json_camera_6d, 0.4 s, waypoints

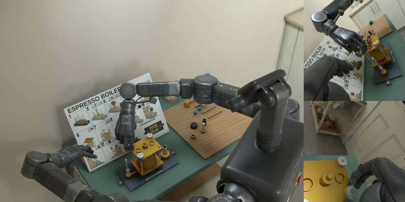R -84 176 1509, 5 77 63, -16 63 -76, 27, tips 14 26 124, 24 68 125, 6 68 126, -10 40 66, -21 39 60. L -257 246 1363, 24 57 79, -60 73 -34, 96, tips 15 12 123, 21 -106 124, 4 -106 125, -13 -107 122, -28 -104 102. Base. Camera 1281, -6 -75 -66
{"right": {"position": [-0.084, 0.176, 1.509], "rotation": [0.987, 0.060, -0.152, -0.155, 0.633, -0.759], "gripper": 0.027, "thumb": [0.014, 0.026, 0.124], "index": [0.024, 0.068, 0.125], "middle": [0.006, 0.068, 0.126], "ring": [-0.010, 0.040, 0.066], "little": [-0.021, 0.039, 0.060]}, "left": {"position": [-0.257, 0.246, 1.363], "rotation": [0.765, 0.387, -0.515, -0.597, 0.726, -0.341], "gripper": 0.096, "thumb": [0.015, 0.012, 0.123], "index": [0.021, -0.106, 0.124], "middle": [0.004, -0.106, 0.125], "ring": [-0.013, -0.107, 0.122], "little": [-0.028, -0.104, 0.102]}, "base": [0.000, 0.000, 0.000]}

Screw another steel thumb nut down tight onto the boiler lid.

{"right": {"position": [-0.085, 0.176, 1.509], "rotation": [0.986, 0.063, -0.157, -0.161, 0.634, -0.756], "gripper": 0.018, "thumb": [0.015, 0.030, 0.124], "index": [0.024, 0.064, 0.125], "middle": [0.006, 0.062, 0.125], "ring": [-0.010, 0.040, 0.066], "little": [-0.021, 0.039, 0.059]}, "left": {"position": [-0.257, 0.246, 1.363], "rotation": [0.765, 0.387, -0.515, -0.597, 0.727, -0.340], "gripper": 0.096, "thumb": [0.015, 0.012, 0.123], "index": [0.021, -0.106, 0.124], "middle": [0.004, -0.106, 0.125], "ring": [-0.013, -0.107, 0.122], "little": [-0.028, -0.104, 0.102]}, "base": [0.000, 0.000, 0.000]}
